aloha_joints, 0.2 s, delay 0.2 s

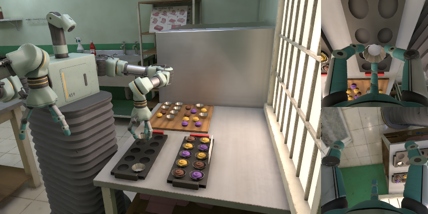R joints 114 69 -87 130 -114 131 127, 331 -322 278, 0 0 -100, 37 93 0, 142, tips 0 -82 147, 71 41 147, -71 41 147. L joints 80 27 -86 115 -136 114 -84, 418 78 87, -1 0 -100, -70 -71 0, 52, tips 0 34 146, 30 -17 146, -29 -17 147. Torso joints 338. Base. Camera 1075 -744 623, -52 78 -35, 84 54 -5
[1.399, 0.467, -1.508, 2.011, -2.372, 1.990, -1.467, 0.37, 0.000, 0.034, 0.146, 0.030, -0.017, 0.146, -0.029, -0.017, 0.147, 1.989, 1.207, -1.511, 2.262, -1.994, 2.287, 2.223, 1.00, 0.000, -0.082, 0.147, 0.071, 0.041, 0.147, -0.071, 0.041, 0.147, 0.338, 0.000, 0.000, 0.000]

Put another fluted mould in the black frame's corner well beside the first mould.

[1.411, 0.165, -1.521, 1.761, -2.379, 1.983, -1.447, 0.26, 0.000, 0.030, 0.145, 0.025, -0.015, 0.145, -0.024, -0.015, 0.145, 1.989, 1.206, -1.510, 2.262, -1.993, 2.287, 2.225, 1.00, 0.000, -0.082, 0.147, 0.071, 0.041, 0.147, -0.071, 0.041, 0.147, 0.338, 0.000, 0.000, 0.000]
